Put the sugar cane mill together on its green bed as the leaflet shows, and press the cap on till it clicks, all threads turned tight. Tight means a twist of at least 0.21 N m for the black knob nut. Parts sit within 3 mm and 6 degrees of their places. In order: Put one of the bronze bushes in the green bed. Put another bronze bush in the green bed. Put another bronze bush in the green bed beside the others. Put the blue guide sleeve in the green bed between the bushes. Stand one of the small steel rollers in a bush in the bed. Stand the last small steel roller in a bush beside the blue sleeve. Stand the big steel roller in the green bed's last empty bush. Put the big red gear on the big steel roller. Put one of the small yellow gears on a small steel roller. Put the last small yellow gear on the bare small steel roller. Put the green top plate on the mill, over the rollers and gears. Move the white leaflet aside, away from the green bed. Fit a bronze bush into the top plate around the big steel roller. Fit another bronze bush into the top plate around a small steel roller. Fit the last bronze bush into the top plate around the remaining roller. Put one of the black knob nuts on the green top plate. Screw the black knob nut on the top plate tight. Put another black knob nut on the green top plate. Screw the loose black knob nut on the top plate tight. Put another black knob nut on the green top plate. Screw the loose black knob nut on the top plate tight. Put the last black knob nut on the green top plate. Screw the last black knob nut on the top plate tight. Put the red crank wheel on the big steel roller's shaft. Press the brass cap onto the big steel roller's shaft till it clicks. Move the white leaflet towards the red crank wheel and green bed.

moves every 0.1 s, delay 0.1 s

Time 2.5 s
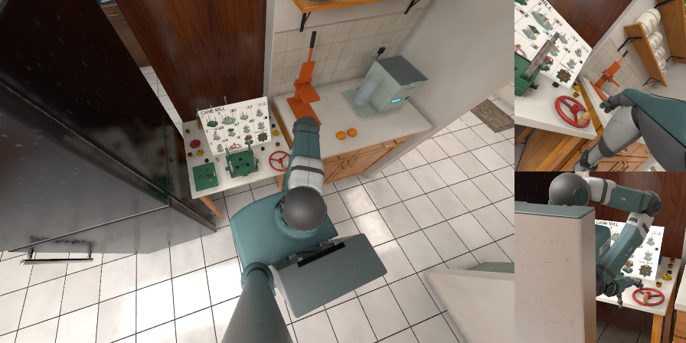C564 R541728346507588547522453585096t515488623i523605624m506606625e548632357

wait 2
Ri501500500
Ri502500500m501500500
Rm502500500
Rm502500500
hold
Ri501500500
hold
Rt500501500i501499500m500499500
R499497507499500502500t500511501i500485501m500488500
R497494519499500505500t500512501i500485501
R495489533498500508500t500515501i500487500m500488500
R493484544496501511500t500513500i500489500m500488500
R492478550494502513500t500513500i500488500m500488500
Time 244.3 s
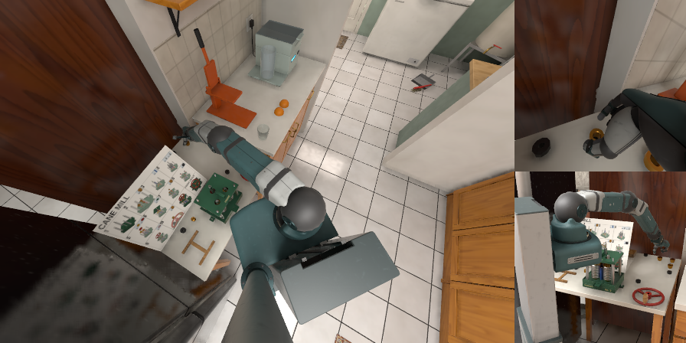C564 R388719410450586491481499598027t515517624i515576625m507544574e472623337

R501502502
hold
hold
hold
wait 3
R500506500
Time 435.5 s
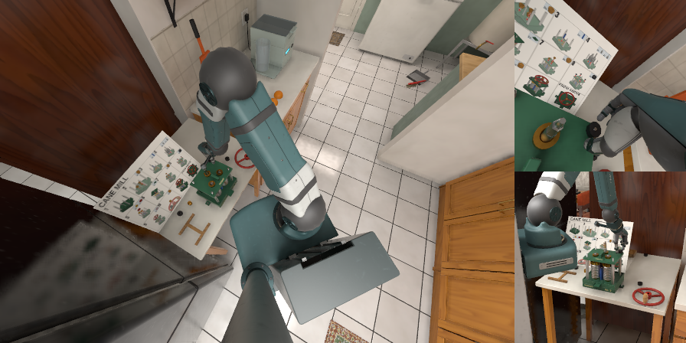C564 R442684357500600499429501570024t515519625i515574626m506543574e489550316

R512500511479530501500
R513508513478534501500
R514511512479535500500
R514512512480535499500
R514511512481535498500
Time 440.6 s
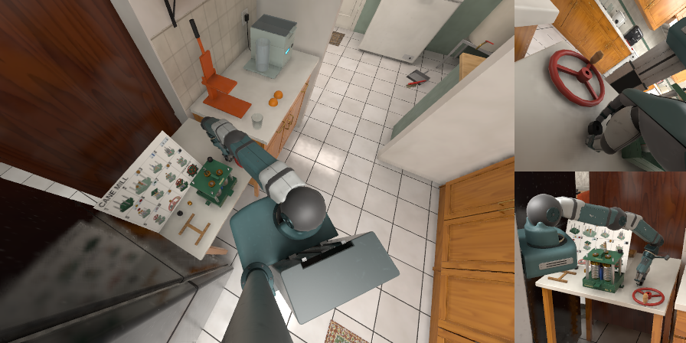C564 R455729382492599488573498432014t515526625i515567626m506543574e482634343

Rt500502499i500497499
Rt500506498i501493498m500500498
Rt501511497i502489497m500500497
Rt501513497i502488497m500500497
Rm500500497
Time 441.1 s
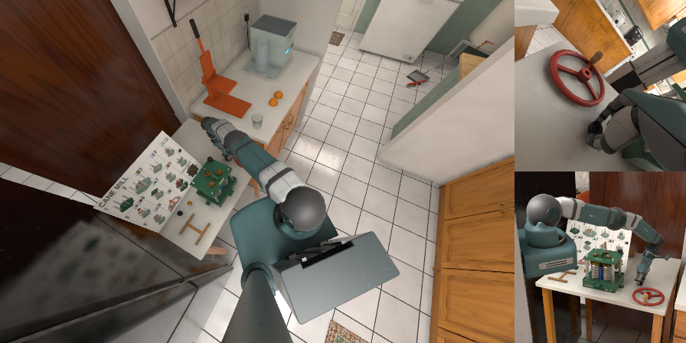C564 R455729382492599488573498432011t516527624i516564626m506543572e482634343

Rm500500497
Rm500500497
Rm500500497
hold
Rm500500497
hold
Rm500500497
hold
R500495500
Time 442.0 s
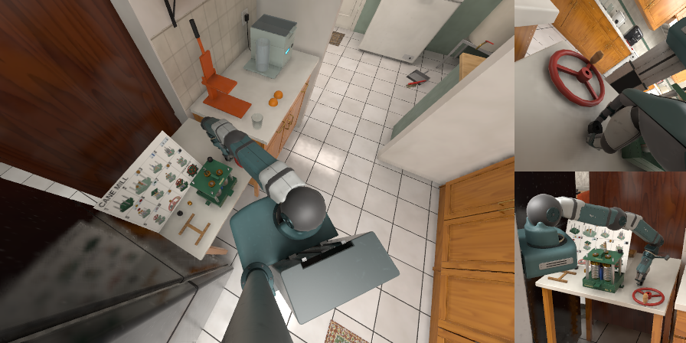C564 R455729382492599488573498432011t516528624i516565626m506544565e482634343

R500486500500499501500m500501498
R495480499500493506500
R488479496499483514500
R482483493499475519500
R479487492499470522500
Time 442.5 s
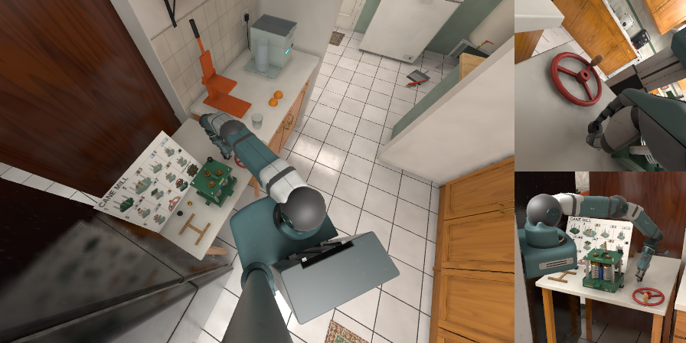C564 R452723381484598486580505440012t516528624i516565626m506545563e480619344

R478491492500467522500
R478492492501465522500
R478490491502464521500
R480485489503464519500
R481480487504464518500
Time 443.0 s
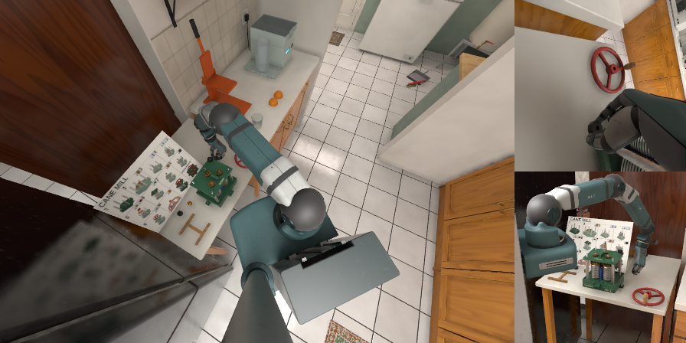C564 R440717376461587469592539494012t516528624i516565626m506545563e477599340

R483476484505463517500
R485472482506463515500
R486470481507462514500
R486470481508462513500
R485470481509462512500
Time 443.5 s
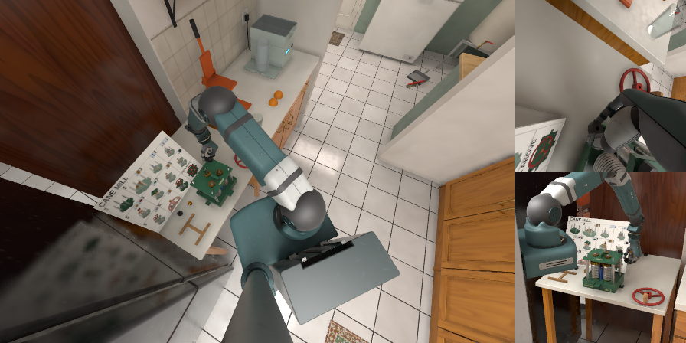C564 R431702366466579449556561557012t516528624i516565626m506545563e477575330

R486471480510462510500
R487472478511462509500
R490475476512462508500
R492478474514462508500
R494481472515463507500
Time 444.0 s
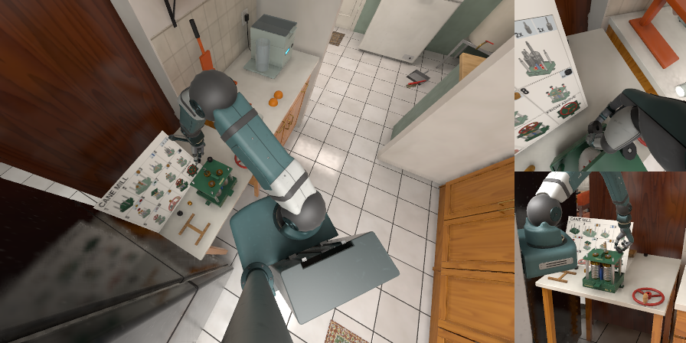C564 R425690356485584448501552585012t516528624i516565626m506545563e479563321

R496484469515463506500
R498486467516464505500
R499487466518464505500
R500488466519464504500
R500488466519464503500
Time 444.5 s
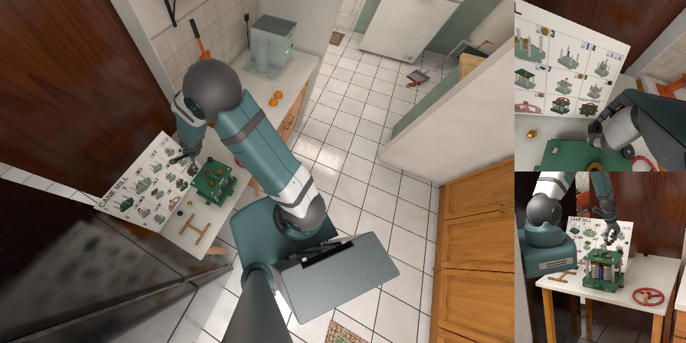C564 R425682342503596472440525576012t516528624i516565626m506545563e483551310

R500489468519467503500
R500492470519470503500
R501497474516475503500
R500504480512481502500
R500508487507489501500
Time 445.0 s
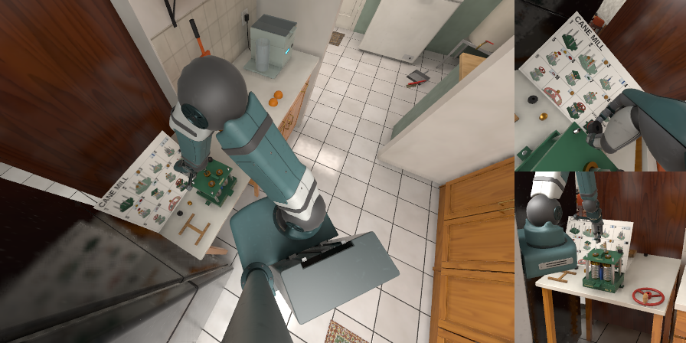C564 R425677329504600508407501536012t516528624i516565626m506545563e485545300

R499509494503495500500
R500507498
hold
hold
hold
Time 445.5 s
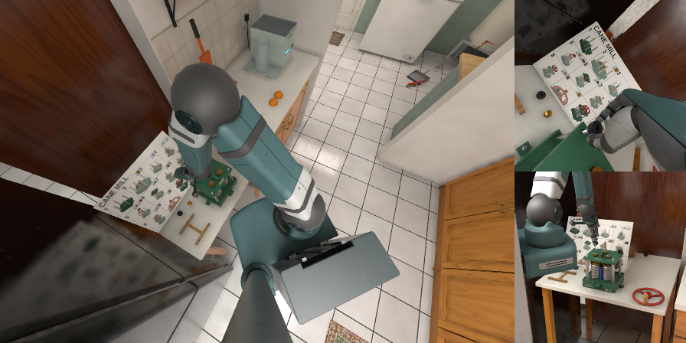C564 R425681326502599515403498526012t516528624i516565626m506545563e482547300

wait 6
R499502500
R499505500
R500508500
R500508500
R500507500
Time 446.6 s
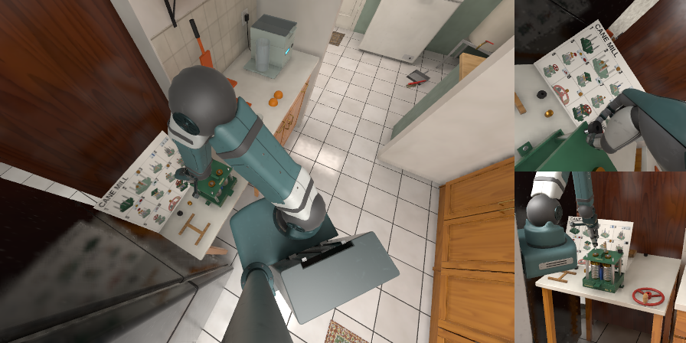C564 R425683326502599515403498526012t516528624i516565626m506545563e480549301

R500507500
R500506500
R500504500
R501502500
hold
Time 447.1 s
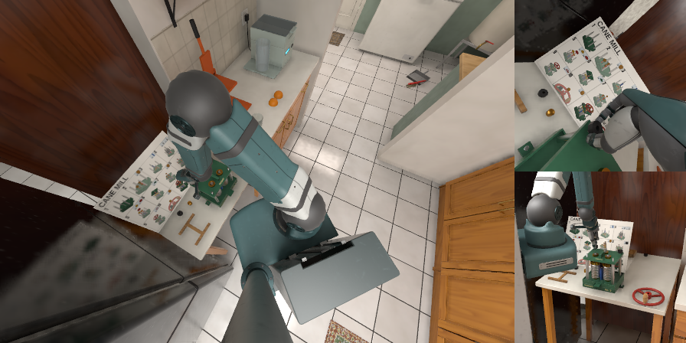C564 R425686326502599515403498526011t516528624i516565626m506545563e478551302

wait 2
Rt501506499i501494499
Rt500499500i500499500
Rt500498500i500502500
Rt500496500i500504500
Rt500494500i500506500m500499503
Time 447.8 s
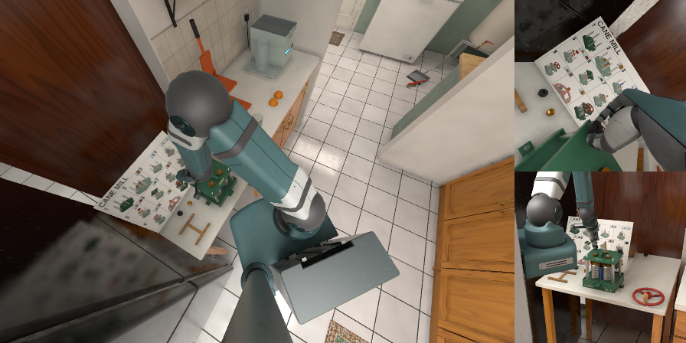C564 R425686326502599515403498526014t516527624i516567626m506545563e478551302

R500500500t500496500i500505499m500499506
Ri500502499m500500507
Rm500500506
Rm500500506
hold
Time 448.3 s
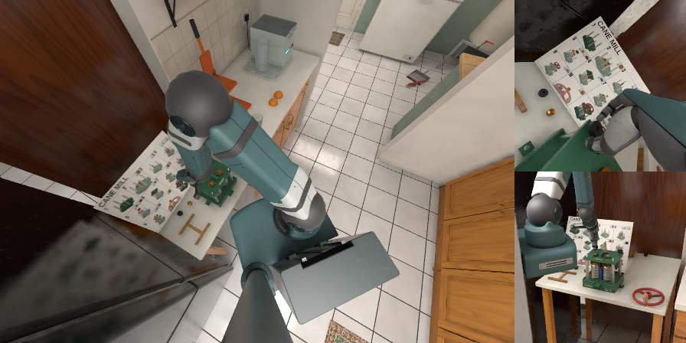C564 R425686326502599515403498526020t516522624i516571625m506544570e478551302

R500500500499502500500
R500500501496505500500i499500500
R500500501494508500500m500500501
R500500502492511501500
R501500502492511502500
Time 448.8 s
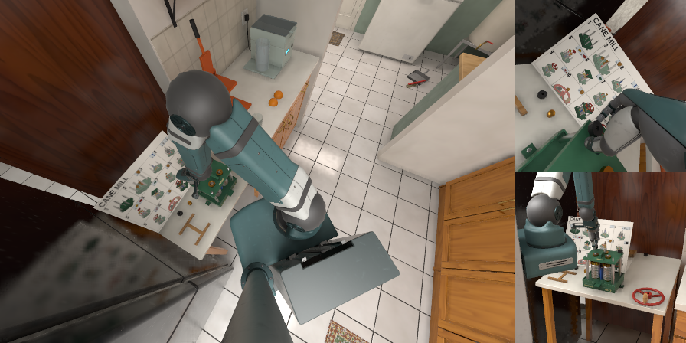C564 R425686326503600509406500534020t516522624i515572625m506543574e479551302

R501500501494510503500
R501499501496507503500
R500499501498504501500
R500500500499501500500
hold
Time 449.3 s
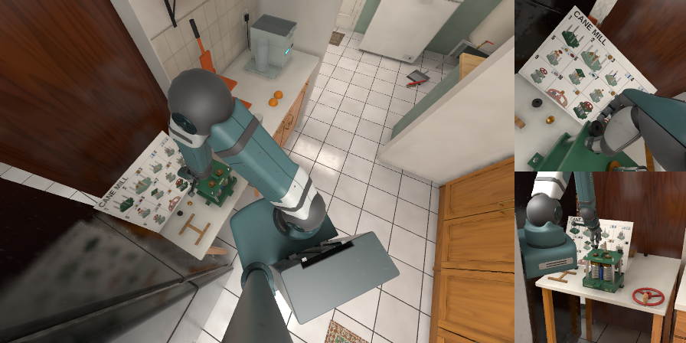C564 R425686326500600500411500546020t516522624i515572625m506543574e479551303

hold
Rt499505500i500496500
hold
Ri500496500
Rt500504500i500496500
Rt500504500i500496500
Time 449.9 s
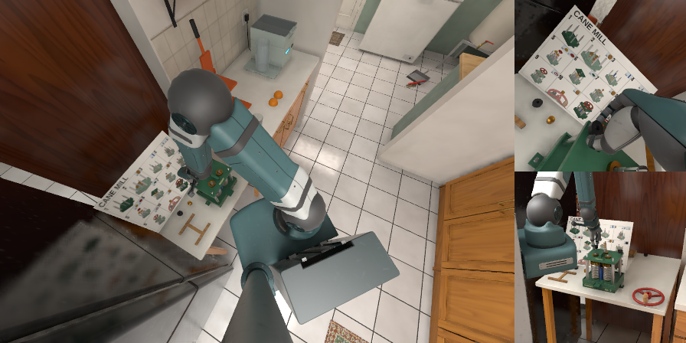C564 R425686326500600500411500546014t515526624i515568625m506543574e479551303

Rt501500500i501500500
Rt501504499i501496499m500500499
Rt501509498i501492498m500500497
Rt501512497i501489497
Rm500500497
Rt500508498i501492498m500500497
Rt500505499i501496499m500500497
Ri500496499m500500497
Rm500500497
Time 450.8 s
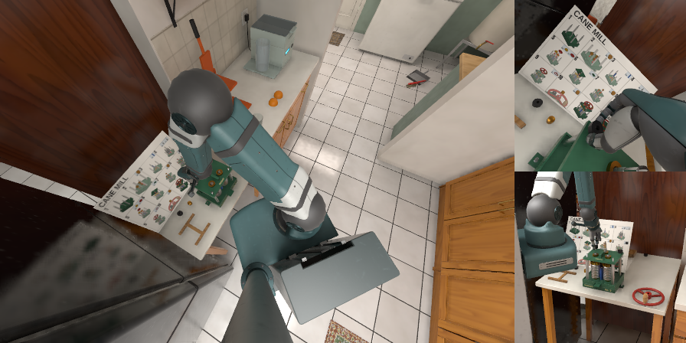C564 R425686326500600500411500546012t515528624i516567625m507543569e479551303

Ri500495499
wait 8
Ri501494498m500500501
Rt500496500i500504500m500500502
Rt498495500i502505500m500500503
Rt492497500i507503500m500500503
Rt486502500i513498500m500500503
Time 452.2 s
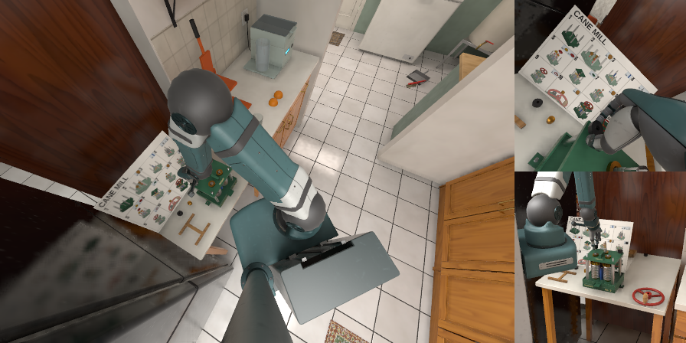C564 R425686326500600500411500546016t515525624i516569625m507543568e479551303

Rt484507500i515493500
Rt489509500i510492500m500500502
Rt498510500i502491499
Rt507512499i496489498m500500502
Rt511513499i493487497
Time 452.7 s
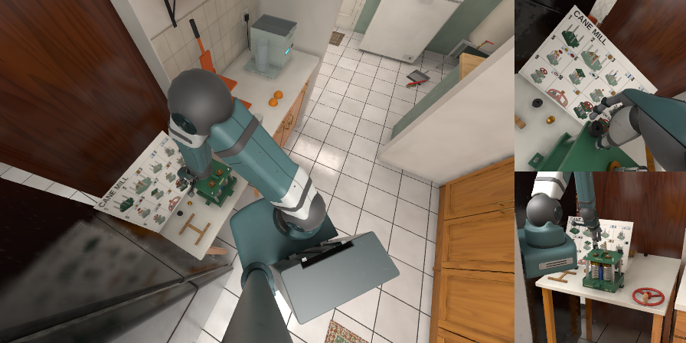C564 R425686326500600500411500545004t499533625i531561625m507543572e479551303

Rt511508500i494492498
Rt511507499
Rt512507499i495493497
Rt512508497i494493496
Rt512509497i493493496
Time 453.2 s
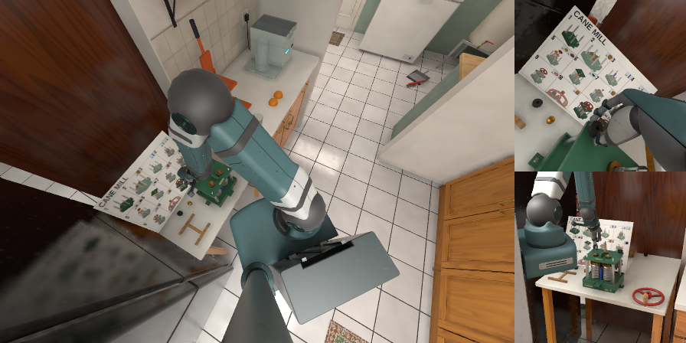C564 R425686326500600500411500545004t503532625i527561625m507543573e479551302

Rt513510496i493492496
Rt512511497i493491497
Rt511512496
Rt509513496m500500501
Rt504498500i498503501
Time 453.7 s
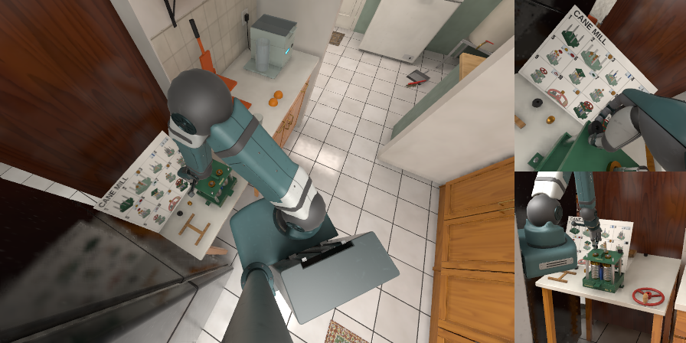C564 R425686326500600500411500545010t514529625i516565625m507543573e479551302

Rt503495500i499506500
Rt502494500i499506500
Rt496496500i503504500
Rt488500500i511500500
Rt483506500i516495500
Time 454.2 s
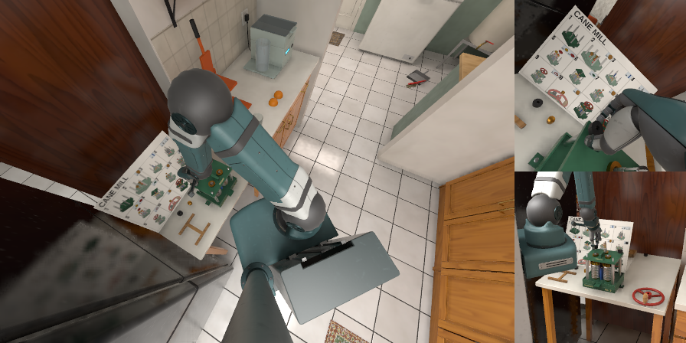C564 R425686326500600500411500545019t515523625i517571625m507543574e479551303

Rt484508500i515492500
Rt493510499i507491499
Rt503512499i498489498
Rt510514499i493487497
Rt511508500i493490498
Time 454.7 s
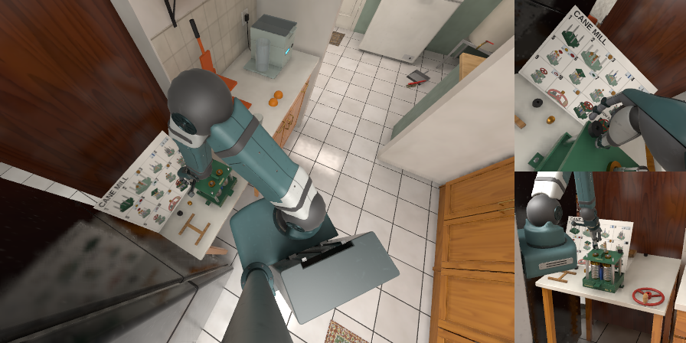C564 R425686326500600500411500545003t499534624i532561625m507543574e479551302

Rt510507500i495493498
Rt511506499i495493497
Rt511507498i494493497
Rt512508497i493493496
Rt513509497i493493497
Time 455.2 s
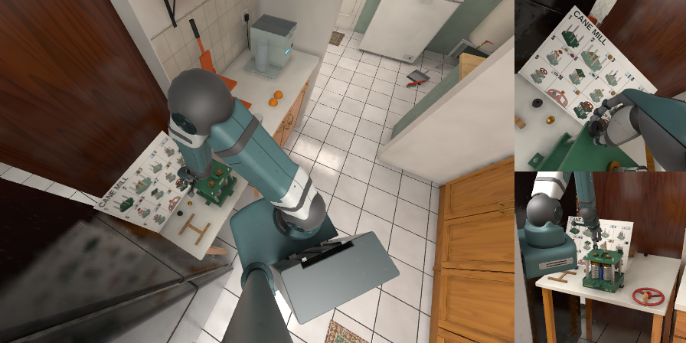C564 R425686326500600500411500545004t504532625i526561625m507543574e479551302

Rt513510496i494492496
Rt512511496i494491497
Rt510513496
Rt505499500i496503500
Rt503496500i498505500
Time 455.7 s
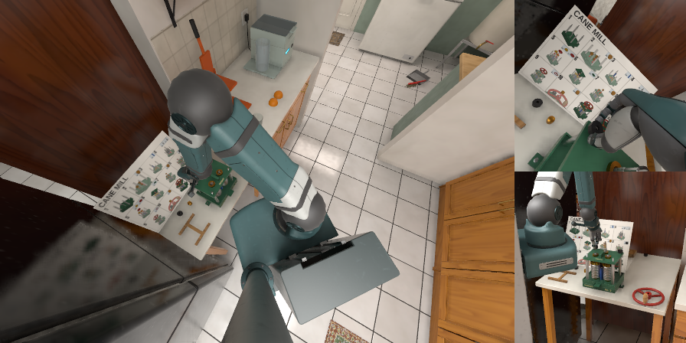C564 R425686326500600500411500545010t514529624i516565625m507543574e479551302

Rt502495500i499506500
Rt498496500i501504500
Rt491498500i508502500
Rt484503500i514497500
Rt483507500i516493500
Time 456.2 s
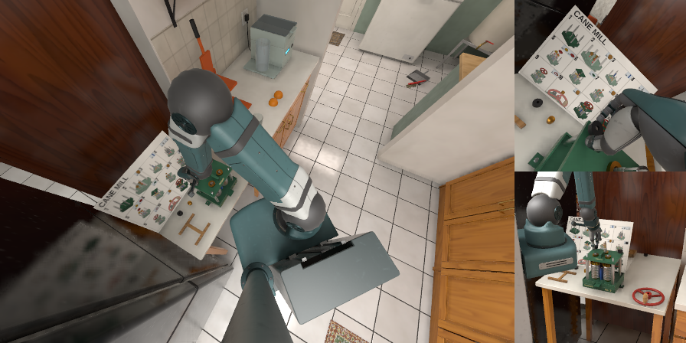C564 R425686326500600500411500545018t514524625i517571625m507543574e479551302

Rt489509500i510491500
Rt500511500i502490499
Rt508514499i495488498
Rt511514498i493487496
Rt511507499i495492497
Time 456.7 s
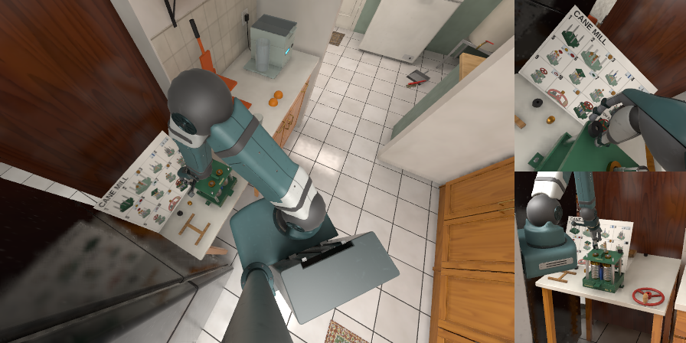C564 R425686326500600500411500545001t500535625i530559625m507543574e479551302

Ri495493497
Rt511507498i494493497
Rt512507498i493493497
Rt513508497i493493497
Rt513510497i493492497
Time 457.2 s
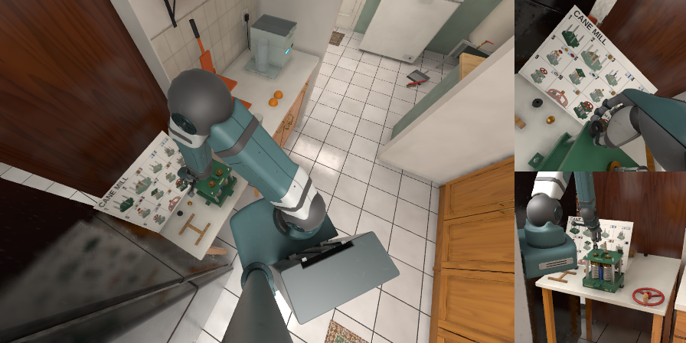C564 R425686326500600500411500545005t504532625i526561625m507543574e479551302

Rt513511496i494491496
Rt512513496i495490496
Ri498489497
Rt504498500i497503500
Rt503495500i499506501
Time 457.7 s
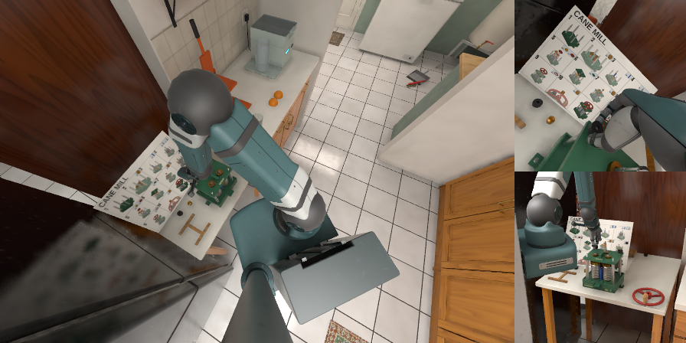C564 R425686326500600500411500545011t515529625i516566625m507543574e479551302

Rt501495500i499506500
Rt494497500i505503500
Rt486501500i512499500
Rt482506500i516494500
Rt486509500i513492500
